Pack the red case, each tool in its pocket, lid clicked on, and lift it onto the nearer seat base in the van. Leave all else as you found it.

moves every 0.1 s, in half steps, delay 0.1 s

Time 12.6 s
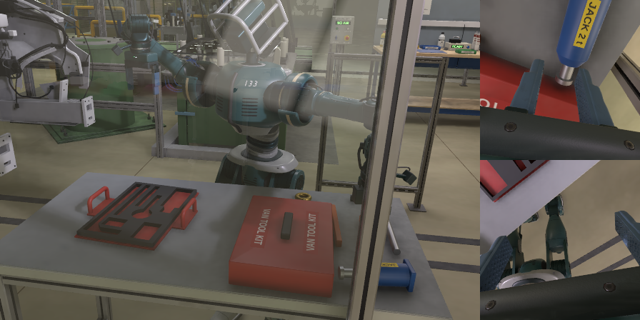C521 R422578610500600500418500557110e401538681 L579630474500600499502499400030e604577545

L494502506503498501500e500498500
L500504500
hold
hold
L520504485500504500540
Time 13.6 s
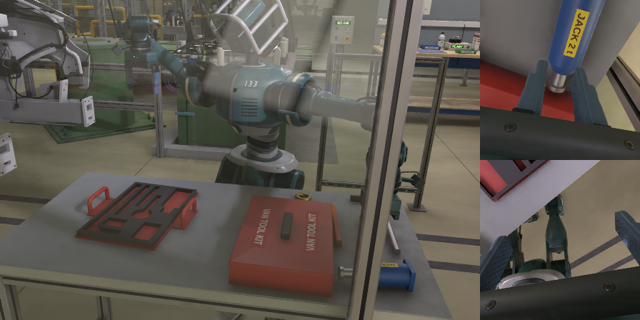C521 R422578610500600500418500557110e401538681 L587633468499600500498500400031e599577542

L509528495497500499540
L504510499500500500500
hold
hold
hold
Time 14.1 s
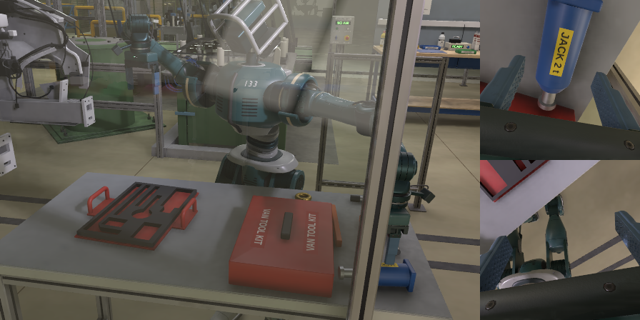C521 R422578610500600500418500557110e401538681 L590639466500600500496500400076e597579540

hold
L499526503
L499552503
L501566502
L500564500
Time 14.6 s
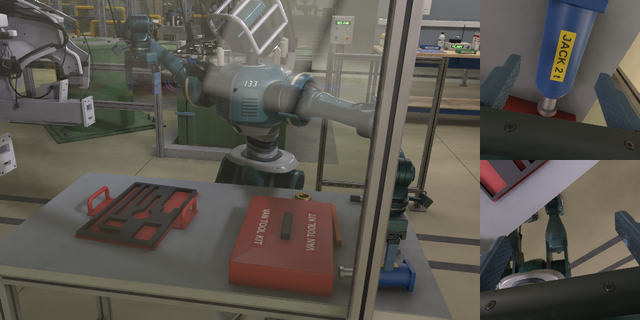C521 R422578610500600500418500557110e401538681 L590644466500600500496500400080e597581540

L498556501
L500544500
L500524500
L500508500
hold
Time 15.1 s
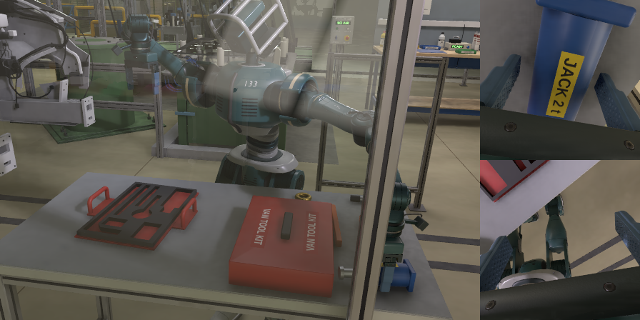C521 R422578610500600500418500557110e401538681 L590657466500600500496500400080e595586539

L500500500500500500465
hold
hold
hold
hold
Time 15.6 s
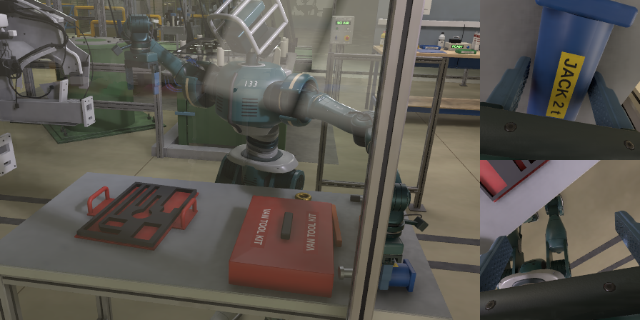C521 R422578610500600500418500557110e401538681 L590657466500600500496500400057e595586539

hold
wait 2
L500472500
L500442500
L496404499
L487374506
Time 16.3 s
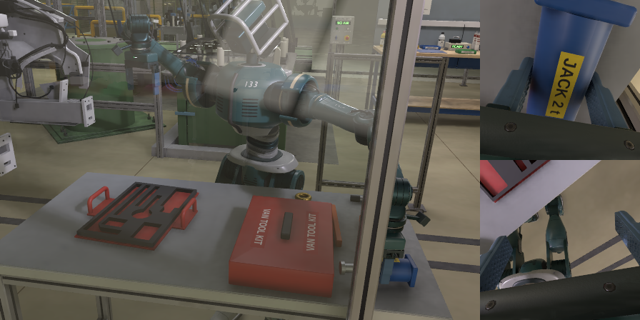C521 R422578609500600501418500557110e401538681 L590652466500600501496501400054e596584540

L467380521498496501500e526454517
L447404536498490501500
L427440553500484500500
L415462562500478500500
L409480568500474500500
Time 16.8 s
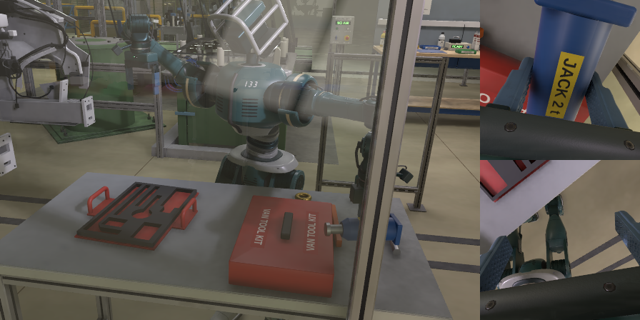C521 R422578609500600500418500557110e401538681 L578630475500600500506500400054e603576545

L407484568498472501500
L407486568500470500500
L406486567500470500500
L404488567500470500500e487486492
L407488568498470501500e481484487
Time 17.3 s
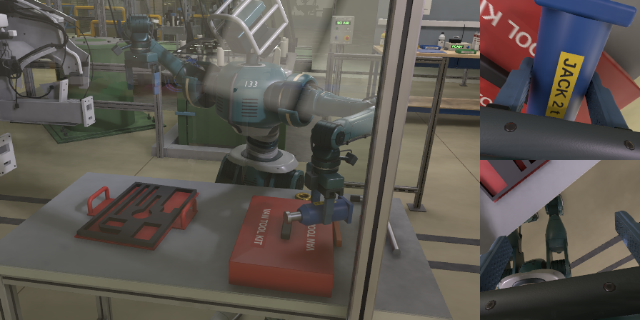C521 R422578609500600500418500557110e401538681 L554630492501600500532500405054e606576547

L407486568500470500500e479486486
L407486568500470500500e468488479
L406486567500470500500e458482476
L406488567500472500500e454478475
L407488568500472500500e447482473
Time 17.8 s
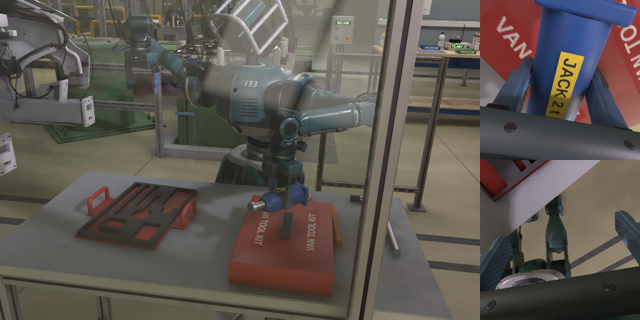C521 R422578609500600500418500557110e401538681 L530630510501600500558500418054e599573542

L407488568500470500500e441480473
L409488568500470500500e431474474
L409488568500470500500e425476476
L409488568501470502500e420478480
L409488568500470500500e415476484
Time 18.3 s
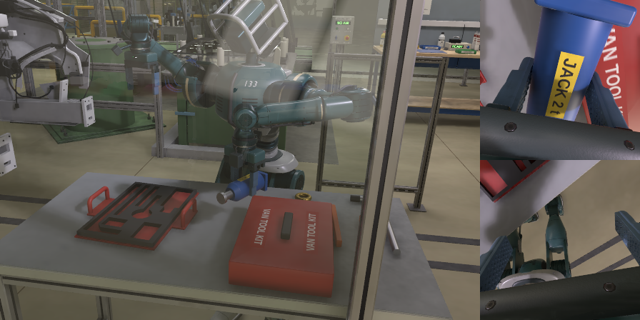C521 R422578609500600500418500557110e401538681 L506630528501600500578500437054e582568535

L410488567500472500500e408478488
L410488567500472500500e405482493
L410490565500470500500e403484500
L409490568501470502500e399484508
L410490567500474500500e399486514
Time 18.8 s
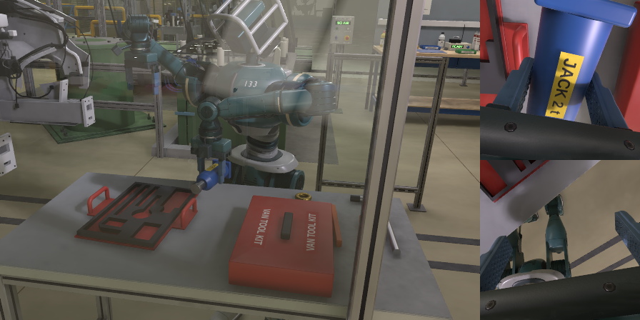C521 R422579609500600500418500557110e401538681 L482630545501600500592499461054e557563533

L412490567500478500500e399488520
L414498564501484502500e403496525
L417508561501492502500e410506527
L436534548e422520526
L454554534e441528519
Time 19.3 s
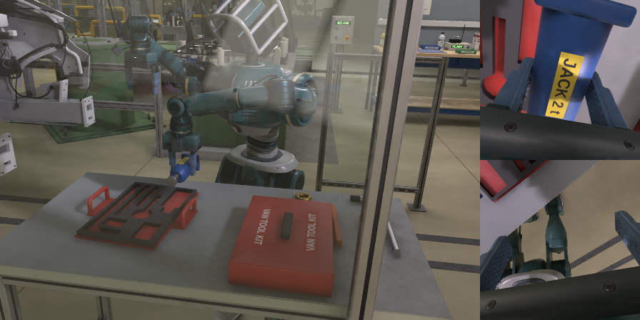C521 R422578609500600500418500557110e401538681 L459632562501600500597500475054e531563538

L478558516e465532509
L491544505e482524504
L500522500
hold
hold
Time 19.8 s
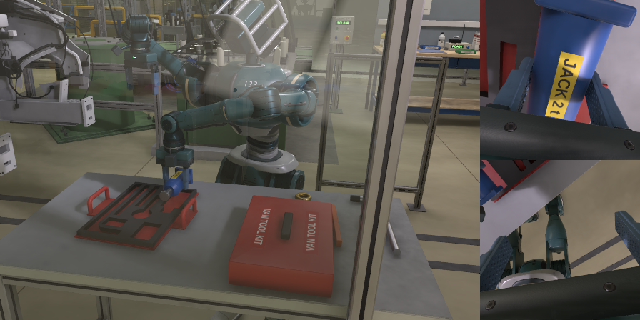C521 R422578609500600500418500557110e401538681 L454646566500600500597500475054e522570541

hold
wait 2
L501498497
L499506496
L499516498
L500518500499500503500
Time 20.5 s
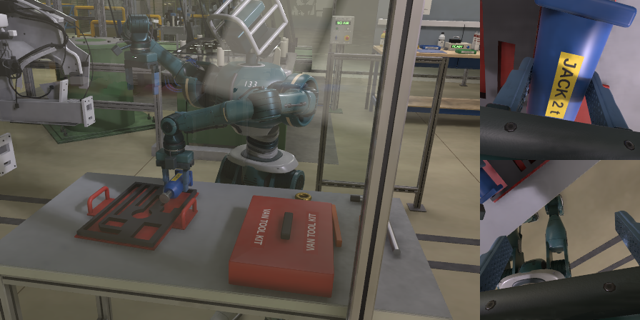C521 R422578609500600500418500557110e401538681 L454648565500600500597500475054e522571541

L503516501
L503508501
L501506502
L500506500
L501504502
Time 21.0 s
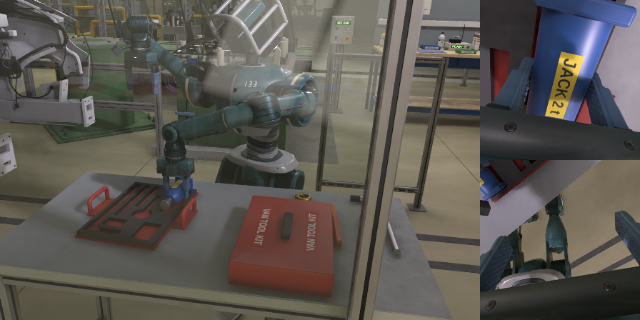C521 R422578609500600500418500557110e401538681 L454654565499600499597501475054e521574540

L500498500
hold
hold
hold
L501502502500500500510
L501502502500500500508
